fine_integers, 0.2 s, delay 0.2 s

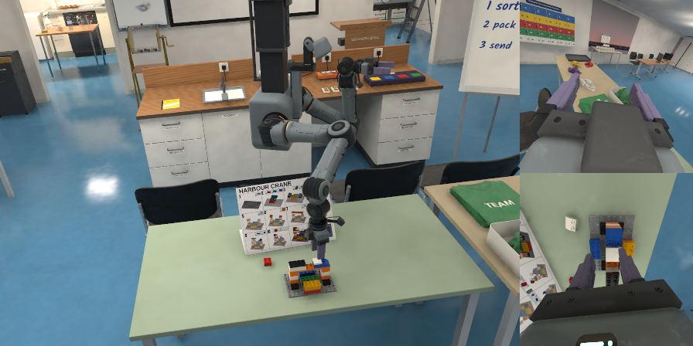R 312 -619 907, 0 0 -100, 56 -83 0, 44. L 518 127 1421, 99 -15 2, -15 -99 3, 94. Base. Camera 518 -1903 2014, -27 82 -50, 96 28 -6
31243,-61873,90715,30009,9237,-2,4369,51810,12674,142141,21115,-1341,21434,9400,0,0,0

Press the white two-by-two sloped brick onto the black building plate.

30877,-56982,90456,26538,16844,3,4371,51800,12718,142133,21121,-1350,21434,9400,-9,1,0
